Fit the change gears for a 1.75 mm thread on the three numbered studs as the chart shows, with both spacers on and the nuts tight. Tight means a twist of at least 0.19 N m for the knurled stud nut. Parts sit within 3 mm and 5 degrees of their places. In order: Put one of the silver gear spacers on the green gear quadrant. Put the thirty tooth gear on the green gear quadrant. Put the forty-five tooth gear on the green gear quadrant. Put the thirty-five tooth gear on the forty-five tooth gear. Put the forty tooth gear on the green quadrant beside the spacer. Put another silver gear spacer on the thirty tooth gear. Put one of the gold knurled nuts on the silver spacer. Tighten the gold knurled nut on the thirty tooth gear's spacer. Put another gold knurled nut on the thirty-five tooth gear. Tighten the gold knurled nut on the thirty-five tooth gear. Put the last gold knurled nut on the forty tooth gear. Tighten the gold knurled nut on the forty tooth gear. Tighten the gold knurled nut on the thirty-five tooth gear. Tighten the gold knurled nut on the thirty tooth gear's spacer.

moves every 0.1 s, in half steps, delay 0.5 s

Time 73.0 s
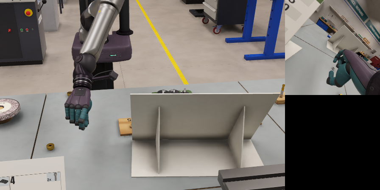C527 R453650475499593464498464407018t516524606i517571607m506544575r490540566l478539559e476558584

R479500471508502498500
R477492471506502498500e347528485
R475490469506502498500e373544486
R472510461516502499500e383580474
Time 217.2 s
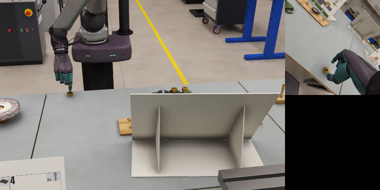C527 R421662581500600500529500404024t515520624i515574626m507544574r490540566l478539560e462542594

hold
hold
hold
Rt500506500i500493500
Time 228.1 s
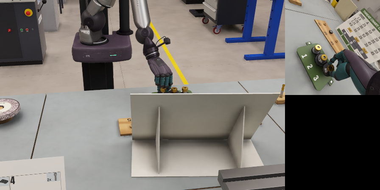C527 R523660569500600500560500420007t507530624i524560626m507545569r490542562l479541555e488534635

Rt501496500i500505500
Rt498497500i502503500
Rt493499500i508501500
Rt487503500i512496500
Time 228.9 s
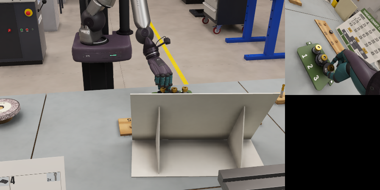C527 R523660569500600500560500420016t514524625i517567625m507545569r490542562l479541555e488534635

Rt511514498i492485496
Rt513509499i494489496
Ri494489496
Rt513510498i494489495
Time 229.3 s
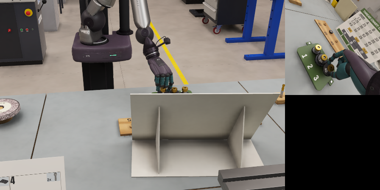C527 R523660569500600500560500420006t500531624i531559625m507545569r490542562l479541555e488534635

Rt513511497i493489495
Rt513512496i493488494
Rt513513495i493488494
Rt513514495
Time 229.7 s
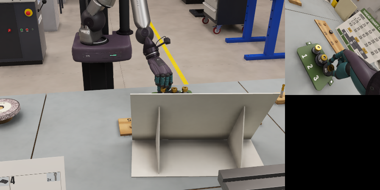C527 R523659569500600500560500420002t503534624i528557626m507545569r490542562l479541555e488534635

Ri497486495
Rt509516495i499485495
Rt502499500i497502500
Rt501496500i499505500
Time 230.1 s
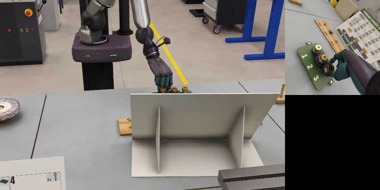C527 R523660569500600500560500420007t507530625i523560626m507545569r490542562l479541555e488534635

Rt500496500
Rt495498500i505502500
Rt489502500i511498500
Rt486506500i514494500
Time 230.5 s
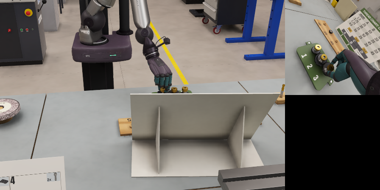C527 R523660569500600500560500420010t515528624i516562625m507545569r490542562l479541555e488534635

Rt489508500i511493500
Rt497509499i503491499
Rt506512499i495488497
Rt512514498i492485495
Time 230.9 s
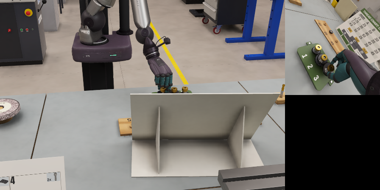C527 R523660569500600500560500420016t512524624i518566626m507545569r490542562l479541555e488534635

Rt513509499i493489496
hold
Rt512509498
Rt512510497i494489495
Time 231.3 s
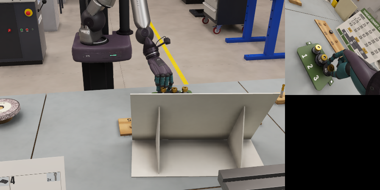C527 R523660569500600500560500420003t500533624i530558625m507545569r490542562l479541555e488534635

Rt513512496
Rt513513496i494488494
Rt512514495i495487494
Rt511515495
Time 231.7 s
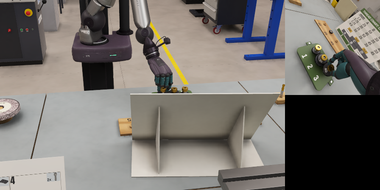C527 R523660569500600500560500420003t504533625i526558626m507545569r490542562l479541555e488534635

Rt510516495i498485495
Rt503499500i497501500
Rt502497500i499504500
Rt501495500i500505500
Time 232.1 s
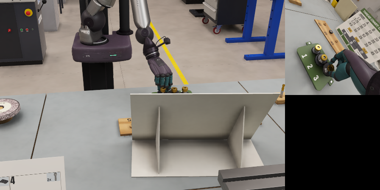C527 R523660569500600500560500420008t509530625i521561626m507545569r490542562l479541555e488534635

Rt497497500i503503500
Rt491500500i508500500
Rt486505500i513495500
Rt487508500i513493500
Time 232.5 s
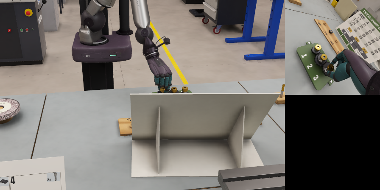C527 R523660569500600500560500420011t514527625i515563626m507545569r490542562l479541555e488534635

Rt494509499i507492499
Rt503511499i498489498
Rt510514498i492486496
Rt511514498i492486495
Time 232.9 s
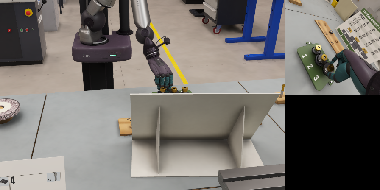C527 R523660569500600500560500420016t509524625i521566626m507545569r490542562l479541555e488534635

Rt513509499i494489496
hold
Rt513509498i494489496
R498500502t513511497i494489495
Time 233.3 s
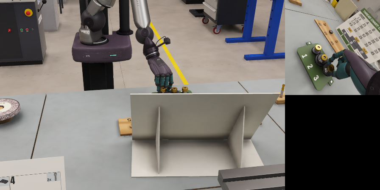C527 R523660569500600500560500420001t501534624i529557625m507545569r490542562l479541555e488534635

Rt513512496i493488494
Rt513513495
Rt512515495i495486494
Rt511516495
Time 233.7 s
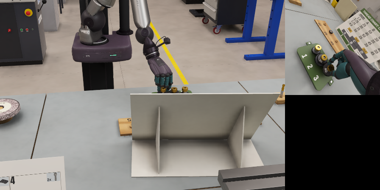C527 R523659569500600500560500420003t504533625i527558626m507545569r490542562l479541555e488534635

Ri499485495
Rt502498499i498503500
Rt500495499i499505500
Rt498496500i501505500
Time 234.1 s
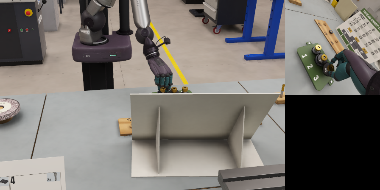C527 R523660569500600500560500420009t510529625i520561626m507545569r490542562l479541555e488534635

Rt494498500i507502500
Rt488503500i512497500
Rt486507500i514493500
Rt490508500i509492500
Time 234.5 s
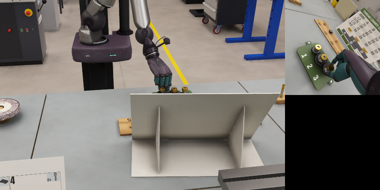C527 R523660569500600500560500420012t515527624i515563626m507545569r490542562l479541555e488534635

Rt499510500i501491499
Rt508513499i494487497
Rt512515498i492485495
Rt513509499i494489496
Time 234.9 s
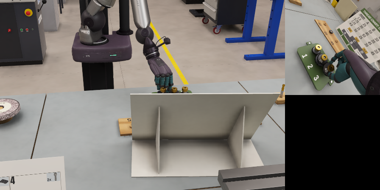C527 R523660569500600500560500420014t506525624i524565626m507545569r490542562l479541555e488534635

hold
Rt513509498i494489495
Rt512510497i493489495
Rt513511496i493488494
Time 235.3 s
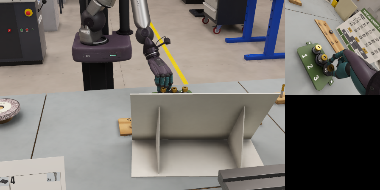C527 R523660569500600500560500420001t502534624i528557625m507545569r490542562l479541555e488534635

Rt513513495i494487494
Rt512514495i495487494
Rt511515495
Ri498485495
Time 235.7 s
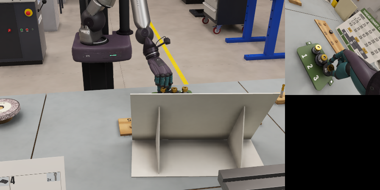C527 R523660569500600500560500420005t505532625i526559626m507545569r490542562l479541555e488534635

Rt503499500i498501500
Rt501496500i498504500
Ri499505500
Rt497498500i504503500
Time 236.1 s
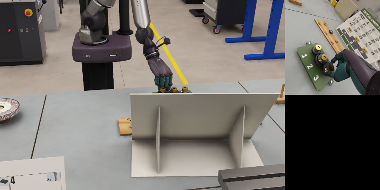C527 R523660569500600500560500420009t511529624i519562626m507545569r490542562l479541555e488534635

Rt490501500i510499500
Rt486505500i514495500
Rt487507500i512493500
Rt495509499i505492499
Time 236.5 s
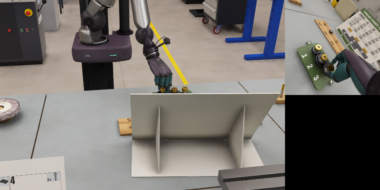C527 R523660569500600500560500420014t515526624i515565626m507545569r490542562l479541555e488534635

Rt505512499i497488497
Rt511515498i492485495
Rt513509499
hold
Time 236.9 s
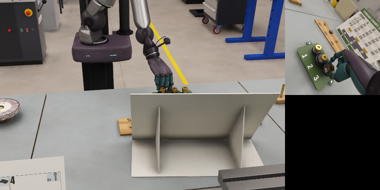C527 R523660569500600500560500420012t503527625i527564626m507545569r490542562l479541555e488534635

Rt513509499i494489496
Rt512510497i493489495
R498500502t513511497i493489495
Rt513512496i493488495
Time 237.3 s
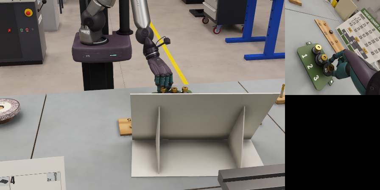C527 R523660569500600500560500420001t502535624i528556625m507545569r490542562l479541555e488534635

Rt512514495
Rt511515495i495486495
Rt510516495
Rt504500499i496501499
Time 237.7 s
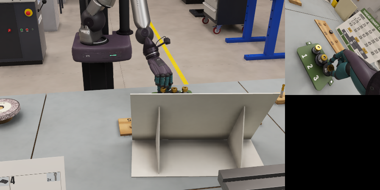C527 R523660569500600500560500420005t505532625i525559626m507545569r490542562l479541555e488534635

Rt502498499i499503499
Rt500496499i500505499
Rt498497500i503503500
Rt492499500i507501500
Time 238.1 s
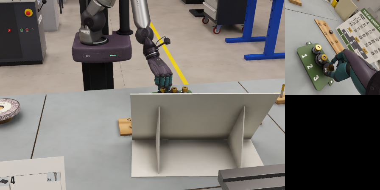C527 R523660569500600500560500420010t512528625i518561626m507545569r490542562l479541555e488534635

Rt487504500i512497500
Rt486507500i513494500
Rt492508500i508492500
Rt501511500i500490499
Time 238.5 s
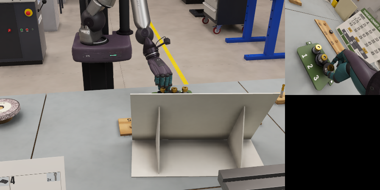C527 R523660569500600500560500420015t515525624i516565625m507545569r490542562l479541555e488535635

Rt509514499i493486497
Rt512514498i492485495
Rt513508499i494489496
Rt513508499
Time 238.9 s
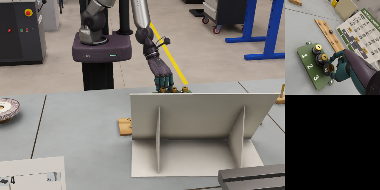C527 R523660569500600500560500420010t501528624i529562625m507545569r490542562l479541555e488535635

Rt513509498i494489495
Rt512511497i493488495
Rt512512496i493488494
Rt512513495i494487494
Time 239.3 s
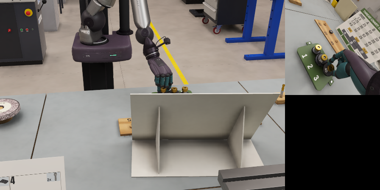C527 R523660569500600500560500420001t502535624i528557626m507545569r490542562l479541555e488535635

Rt512514495i496486494
Rt511516495i497486495
hold
Rt502499500i497502500
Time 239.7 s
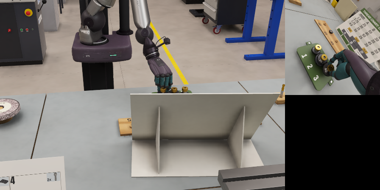C527 R523660569500600500560500420006t507531625i524560626m507545569r490542562l479541555e488534635

Rt500496500i498505500
Ri500505500
Rt495498499i505502499
Rt489501500i511498500
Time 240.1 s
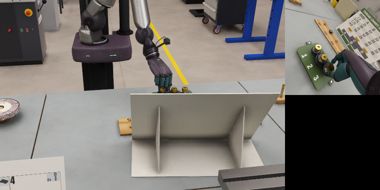C527 R523660569500600500560500420010t514528625i517562626m507545569r490542562l479541555e488535635

Rt486505500i514494500
Rt489508500i511493500
Rt497510500i503491499
Rt506513499i495488497
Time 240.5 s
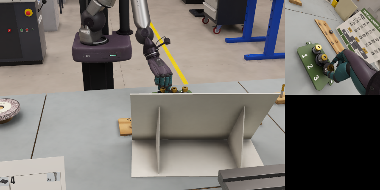C527 R523660569500600500560500420015t515525625i516566626m507545569r490542562l479541555e488535635

Rt511514498i491485495
Rt513509499i493489496
hold
Rt513509498
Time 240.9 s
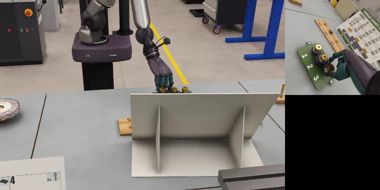C527 R523660569500600500560500420007t500530625i531560625m507545569r490542562l479541555e488535635

Rt512511497i494488495
Rt512512496
Rt512513495i493487494
Rt512514495
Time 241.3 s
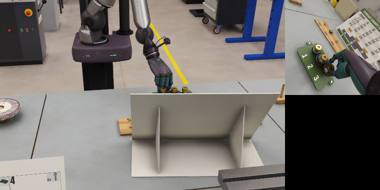C527 R523660569500600500560500420003t503533625i527558626m507545569r490542562l479541555e488535635

Rt511515495i496486494
hold
Rt502500500i498501500
Rt500497499i499504500
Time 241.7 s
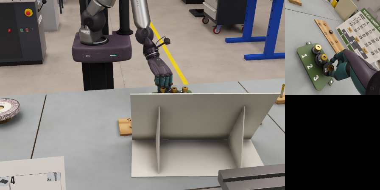C527 R523660569500600500560500420007t508530625i523560626m507545569r490542562l479541555e488535635

Rt500496499i500505500
Rt497497500i503503500
Rt491500500i508500500
Rt486504500i512496500
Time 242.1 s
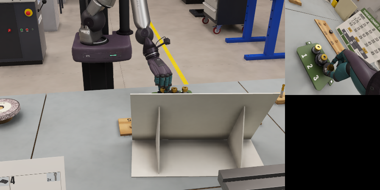C527 R523660569500600500560500420010t515528625i516562625m507545569r490542562l479541555e488535635

Rt486507500i512493500
Rt494508500i507492499
Rt503511499i499489498
Rt510515498i493486496
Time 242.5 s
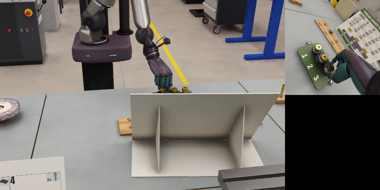C527 R523660569500600500560500420016t512524624i519566626m507545569r490542562l479541555e488535635

Rt511514498i492486495
Rt513509499i494489496
Ri494489496
Rt513509498i494489495
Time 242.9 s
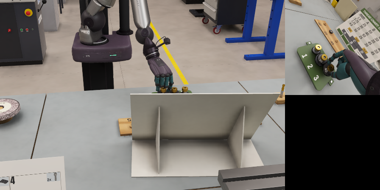C527 R523660569500600500560500420006t500531624i530559625m507545569r490542562l479541555e488535635

R498500502t512511497i493488495
Rt513512496
Rt512514495i495487494
Rt511515495i496486494
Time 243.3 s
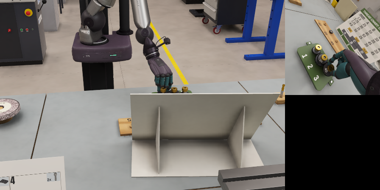C527 R523660569500600500560500420002t503534625i527557625m507545569r490542562l479541555e488535635

Rt510516495
Ri498485495
Rt502498500i498502500
Rt500495499i499505500
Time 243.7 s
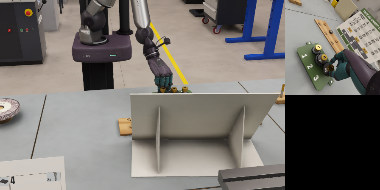C527 R523660569500600500560500420008t509530625i522561626m507545569r490542562l479541555e488535635

Rt498496499i502505500
Rt493498500i506502500
Rt487503500i511498500
Rt485507500i513494500
